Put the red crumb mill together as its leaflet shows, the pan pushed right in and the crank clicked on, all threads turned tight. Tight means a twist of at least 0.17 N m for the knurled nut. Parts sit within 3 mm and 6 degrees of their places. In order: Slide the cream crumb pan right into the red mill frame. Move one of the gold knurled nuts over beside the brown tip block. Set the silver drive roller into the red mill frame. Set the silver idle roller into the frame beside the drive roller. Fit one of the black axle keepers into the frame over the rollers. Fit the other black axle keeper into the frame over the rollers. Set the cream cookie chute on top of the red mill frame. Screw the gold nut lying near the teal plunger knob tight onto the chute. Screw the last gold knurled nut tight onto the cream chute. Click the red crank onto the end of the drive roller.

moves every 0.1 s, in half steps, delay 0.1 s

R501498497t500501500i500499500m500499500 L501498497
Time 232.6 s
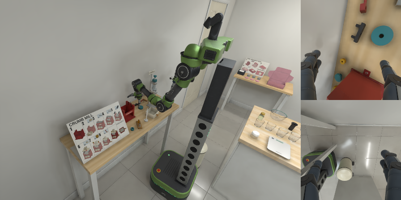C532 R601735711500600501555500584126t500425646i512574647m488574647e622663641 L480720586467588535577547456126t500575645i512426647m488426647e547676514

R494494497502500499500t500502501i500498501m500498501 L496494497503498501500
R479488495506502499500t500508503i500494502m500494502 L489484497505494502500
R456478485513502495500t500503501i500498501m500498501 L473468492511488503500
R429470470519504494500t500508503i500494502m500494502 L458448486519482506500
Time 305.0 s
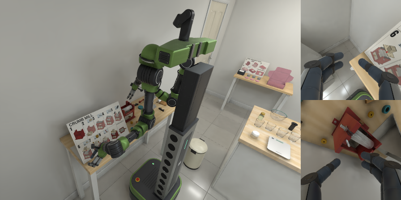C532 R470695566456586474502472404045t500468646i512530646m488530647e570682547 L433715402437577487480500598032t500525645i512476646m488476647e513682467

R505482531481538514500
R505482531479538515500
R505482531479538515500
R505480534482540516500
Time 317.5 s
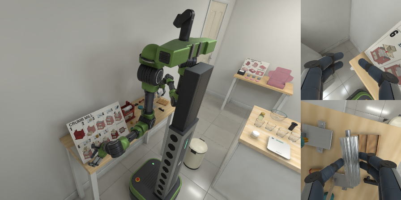C532 R549718635504600507595499470029t500478645i512523647m488524646e579682544 L433715403437577487480500598032t500525645i512476646m488476647e513682467

R463462483516458491500
R461468481517458493500
R461470481516458495500
R458472483516458495500
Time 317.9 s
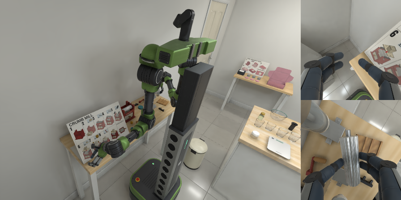C532 R543712633506598517600495492029t500478645i512523647m488524646e580682543 L433715403437577487480500598032t500525645i512476646m488476647e513682467

R458472486516460495500
R456470490519460496500
R457468492520460498500
R456466495520460498500
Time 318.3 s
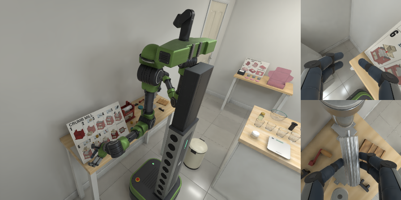C532 R534707631503595531598491520029t500478645i512523647m488524646e580682543 L433715402437577487480500598032t500525645i512476646m488476647e513682467

R459464498523460498500
R460462499523460498500
R462464498525462497500
R462464498524462495500
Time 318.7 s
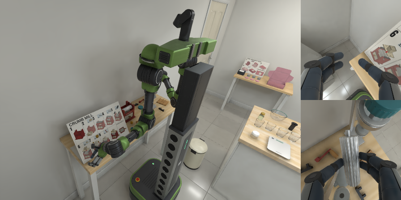C532 R527702631497591542591485539029t500478645i512523647m488524646e580682543 L433715402437577487480500598032t500525645i512476646m488476647e513682467

R462468495524462495500
R463470493524462495500
R461472491524462495500
R462472488522460496500
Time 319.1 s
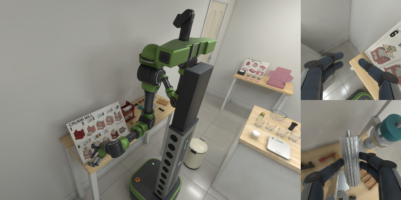C532 R520696631488584553579475556029t500478645i512523647m488524646e580682544 L433715402437577487480500598032t500525645i512476646m488476647e513682467

R461474487522460496500
R458476483522460496500
R459476481522460496500
R456476477520460498500
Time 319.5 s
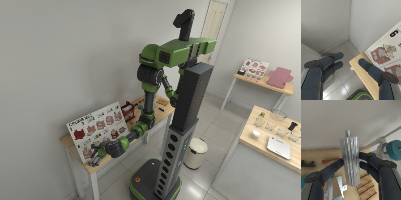C532 R512692630477576560563464569029t500478645i512523646m488524646e579682545 L433715402437577487480500598032t500525645i512476646m488476647e513682467

R457476475520460498500
R456478473520458498500
R457480472520458500500
R456480470520458500500
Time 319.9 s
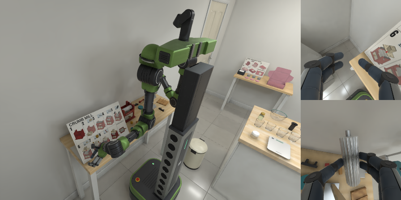C532 R502687625461568562541452578029t500478645i512523646m488523646e579682545 L433715402437577487480500598032t500525645i512476646m488476647e513682467

R456480470520460500500
R457480467520460500500
R458480466520460500500
R458480466520458500500
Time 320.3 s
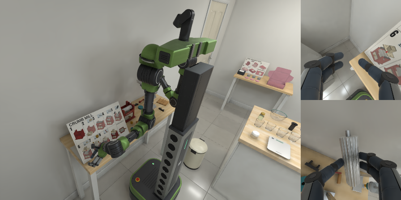C532 R495684621448561559524444579029t500478645i512523646m488523646e579682546 L433715402437577487480500598032t500525645i512476646m488476647e513682467

R460480465521458502500
R459480463521458502500
R460480462521460502500
R462480461521460502500
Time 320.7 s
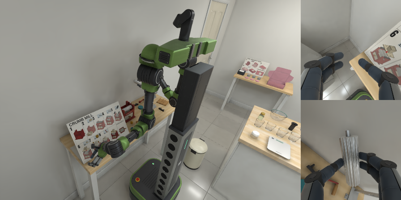C532 R487681615434554552504434575028t500478645i512523646m488523646e578682547 L433715402437577487480500598032t500525645i512476646m488476647e513682467

R465482461521460502500
R465484459521460502500
R465486459521460502500
R467486457521458502500
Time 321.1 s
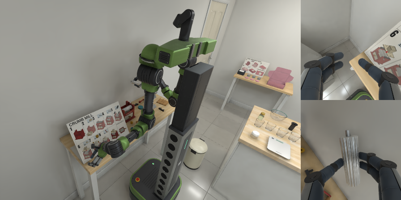C532 R479678608422548540487425565028t500478645i512523646m488523646e576682548 L433715402437577487480500598032t500525645i512476646m488476647e513682467

R468486459521458502500
R471486457520458503500
R473488456520460503500
R474490454520460503500
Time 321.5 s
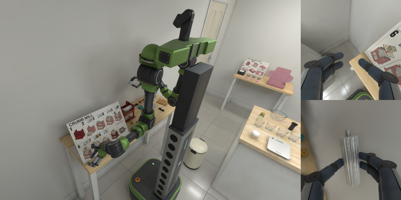C532 R472676600413543525474417549028t500478645i512523646m488523646e574682549 L433715402437577487480500598032t500525645i512476646m488476647e513682467

R474492454521460502500
R475492456521460502500
R477492455521458502500
R480494455520458503500
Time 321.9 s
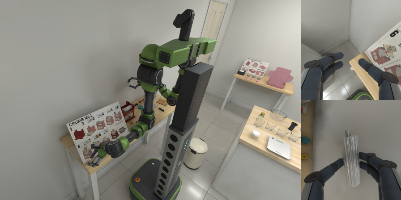C532 R466675591408539506464411528028t500478645i512523646m488523646e571682551 L433715402437577487480500598032t500525645i512476646m488476647e513682467

R481496457520458503500
R481496457520460503500
R484496457522460504500
R487498458522460504500
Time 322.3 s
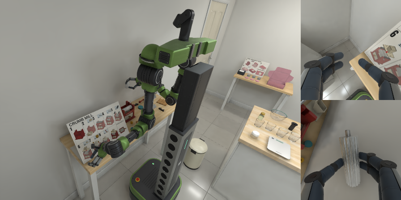C532 R462674584408538489461409510028t500478645i512523646m488523646e569681552 L433715402437577487480500598032t500525645i512476646m488476647e513682467

R488500459521460502500
R486502461520460503500
R487502462520460503500
R490504463521458502500
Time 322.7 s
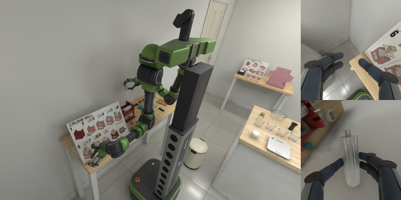C532 R459675575413540470463408486028t500478645i512523646m488523646e565681553 L433715402437577487480500598032t500525645i512476646m488476647e513682467

R491504464521458502500
R494506465521458502500
R495508466520460500500
R496508468520460500500
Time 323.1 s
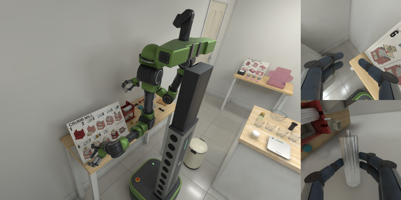C532 R457676569423544454470411465028t500478645i512523646m488523646e561680554 L433715402437577487480500598032t500525645i512476646m488476647e513682467

R496510468520460500500
R497512472518460501500i500480493m500482494
R497512472518458501500
R500514476520458500500
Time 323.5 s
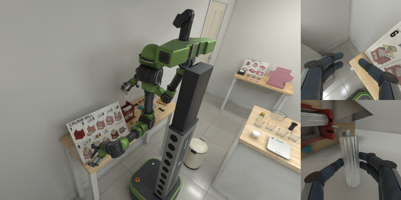C532 R456679563436550442481416449028t500477645i512523646m488523646e556679555 L433715402437577487480500598032t500525645i512476646m488476647e513682467

R501514477520458500500
R501514477519460499500
R502514479519460499500
R501516482519460499500
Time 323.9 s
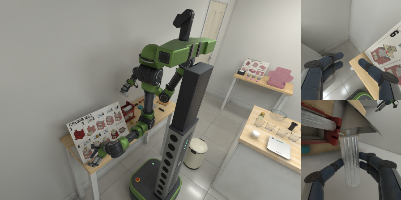C532 R456681559450557435494422437028t500477645i512523646m488523646e553678556 L433715402437577487480500598032t500525645i512476646m488476647e513682467

R503516483519458499500
R502516486518458497500
R503516488518458497500
R505518489519458496500
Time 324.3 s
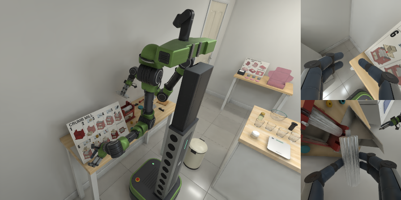C532 R456685556471566431512431429028t500477645i512523646m488523646e546675556 L433715402437577487480500598032t500525645i512476646m488476647e513682467

R504518492519458496500
R503518493518458494500
R501516494516460495500
R502516496516460495500
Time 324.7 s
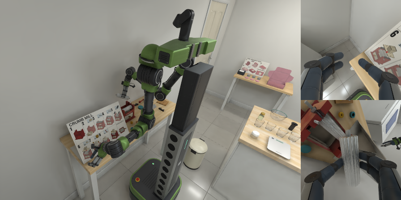C532 R457689554491574434529438427028t500478645i512523646m488523646e541673556 L433715402437577487480500598032t500525645i512476646m488476647e513682467

R503514498516462495500
R504510499512472496500
hold
hold
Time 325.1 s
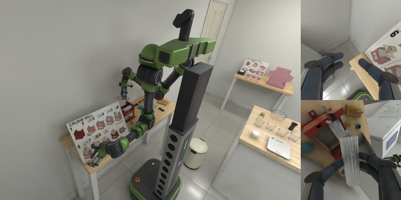C532 R457692554506580440541443429028t500478645i512523646m488523646e538672555 L432715402437577487480500598032t500525645i512476646m488476647e513682467

hold
R503496500
hold
hold
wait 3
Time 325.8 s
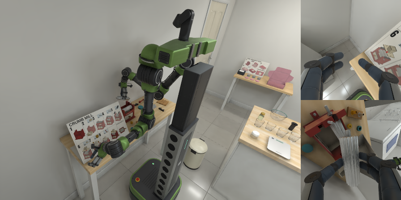C532 R457692554507580440542444429028t500478645i512523646m488523646e538672555 L433715402437577487480500598032t500525645i512476646m488476647e513682467

R503502500506486498500
R503510500511472495500
R502516499516460491500
R502518499516458491500
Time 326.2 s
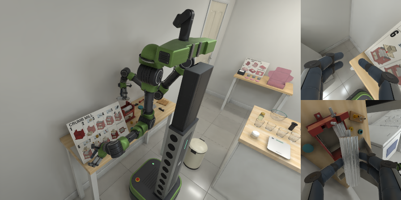C532 R457694554517583446550446432028t500478645i512523646m488523646e535670555 L433715402437577487480500598032t500525645i512476646m488476647e513682467

R500520497517458490500
R502524499516460488500
R501526502515464489500
R502528506512470489500
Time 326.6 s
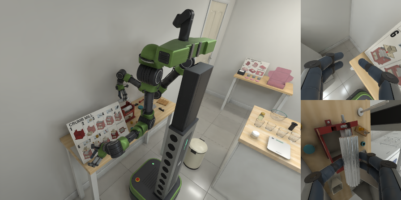C532 R457699554535585461562448441028t500478645i512523646m488523646e530668553 L432715402437577487480500598032t500525645i512476646m488476647e513682467

R504524505507480493500
R505518504504488495500
R504512502
hold
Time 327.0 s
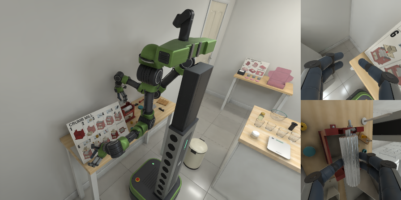C532 R458702555542585467565447446028t500478645i512523646m488523646e529667552 L432715402437577487480500598032t500525645i512476646m488476647e513682467

Rt500520493
hold
hold
R504502499
R506508501
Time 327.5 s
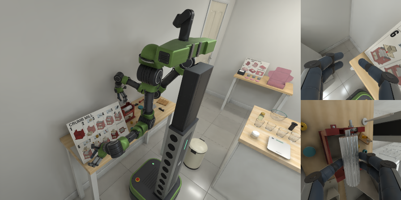C532 R458703555542585467565447446029t500477645i512523646m488523646e529667552 L433715402437577487480500598032t500525645i512476646m488476647e513682467

R506518501
R504524502499502498500
R504526502t500520493i500482493m500484494
R501524502
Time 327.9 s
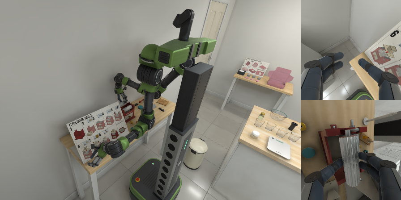C532 R458706555542585467565447446029t500477645i512523646m488523646e530668552 L433715402437577487480500598032t500525645i512476646m488476647e513682467

R503524500
R503524500
R503524500
R503524500
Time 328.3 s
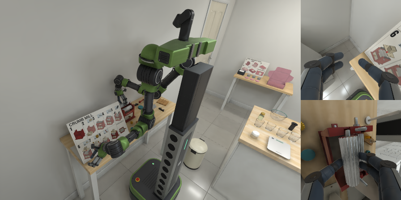C532 R458711555542584467564446446029t500477645i512523646m488523646e530668552 L433715402437577487480500598032t500525645i512476646m488476647e513682467

R503522500
R503520500
R503516500
R503510500
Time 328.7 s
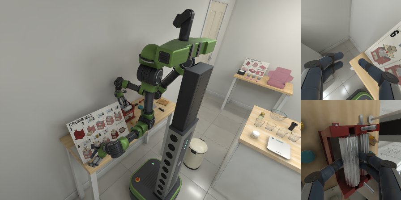C532 R458716555542584467564446446029t500477646i512522646m488523646e531669552 L433715402437577487480500598032t500525645i512476646m488476647e513682467

hold
hold
R503502500t500516495i500486496m500487496
Rt500505499i500495499m500496499
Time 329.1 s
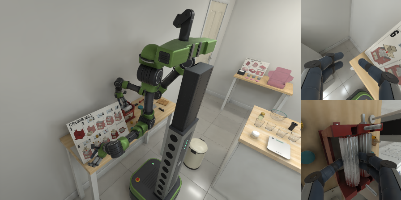C532 R458717555542584467565446446029t500477645i512523646m488523646e531669552 L433715402437577487480500598032t500525645i512476646m488476647e513682467

Rt500499500i500501500m500501500
Rt500497500i500502500m500502500
Rt500496500i500503500m500502500
Rt500494500i500504500m500504500
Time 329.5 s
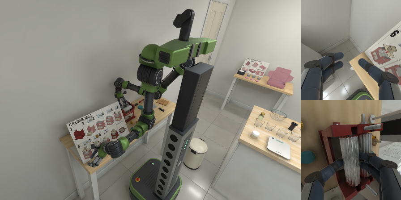C532 R458717555542585467565447446031t500477645i512525646m488525646e531669552 L433715402437577487480500598032t500525645i512476646m488476647e513682467

Rt500492500i500505500m500505500
Rt500490500i500506500m500506500
Rt500489501m500506501
Rt500488502i500506501m500506501
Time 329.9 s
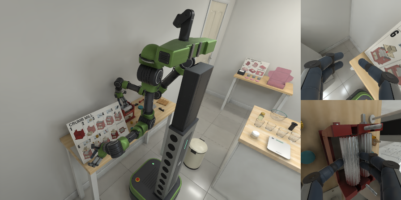C532 R458716555542584467565446446034t500476644i512527646m488527646e531668552 L433715402437577487480500598032t500525645i512476646m488476647e513682467

R504502502t500488502m500506501
R504494502t500487502
R504480502t500487502i500505501
R503456500t500487502i500504501m500505501
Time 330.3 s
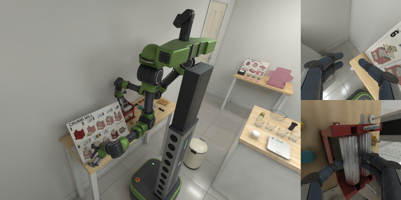C532 R458716555542584467565446446039t500473644i512530646m488530646e531668552 L433715402437577487480500598032t500525645i512476646m488476647e513682467

R504434502501498502500t500484501i500504500m500505500
R516420508505498504500t500487500i500511500m500511500
R536422519512498503500t500488499i500516500m500515500
R565440532524498505500t500493499m500512500
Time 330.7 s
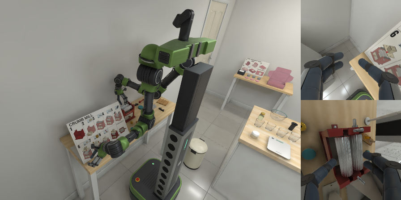C532 R459705556541586469566448445067t500455646i512538647m488539647e532669552 L432715402437577487480500598032t500525645i512476646m488476647e513682467

R592464545531496505500
R610484549535498504500t500499500
R618496547537500503500
R624504541537502500500
